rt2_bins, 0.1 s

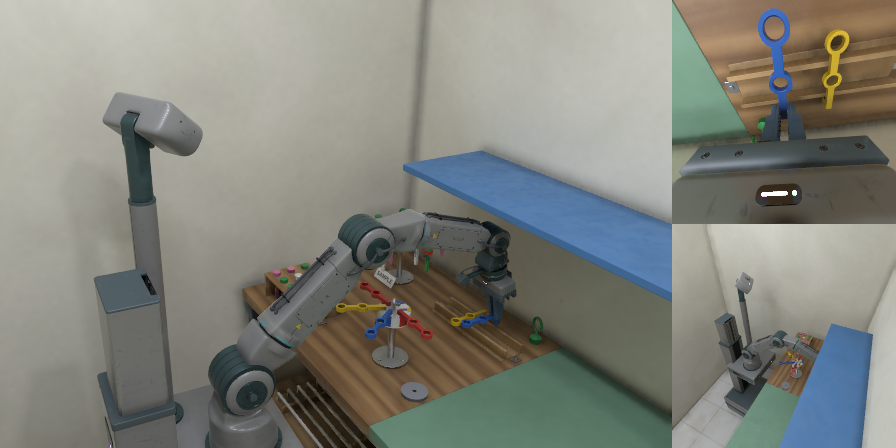R 741 10 84, 23 1 -97, 0 100 1, 9. Base. Camera -286 -1035 934, 43 81 -40, 89 -46 3

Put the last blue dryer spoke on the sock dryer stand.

0 112 137 132 130 129 125 255 128 128 128
